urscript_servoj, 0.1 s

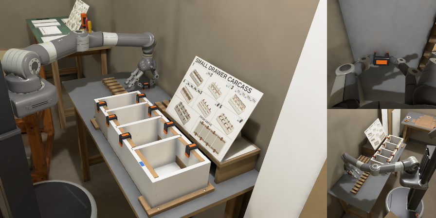R joints -27 90 -84 56 54 105 139, 780 -3 40, -2 1 -100, -94 35 2, 41, tips 0 -33 176, 30 125 157, 0 31 178, -30 122 160. Torso joints 765. Base. Camera -378 -1221 835, 64 58 -50, 69 -72 5
servoj([-0.4790, 1.5703, -1.4721, 0.9701, 0.9349, 1.8320, 2.4323])
rq_move(186)
set_thumb([0.000, -0.033, 0.176])
set_index([0.030, 0.125, 0.157])
set_middle([0.000, 0.031, 0.178])
set_ring([-0.030, 0.122, 0.160])
set_torso([0.765])
set_base([0.000, 0.000, 0.0000])

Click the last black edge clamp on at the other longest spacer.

servoj([-0.4803, 1.5712, -1.4713, 0.9722, 0.9372, 1.8291, 2.4327])
rq_move(215)
set_thumb([0.000, -0.018, 0.171])
set_index([0.030, 0.121, 0.160])
set_middle([0.000, 0.007, 0.170])
set_ring([-0.030, 0.121, 0.160])
set_base([0.000, 0.000, -0.0002])
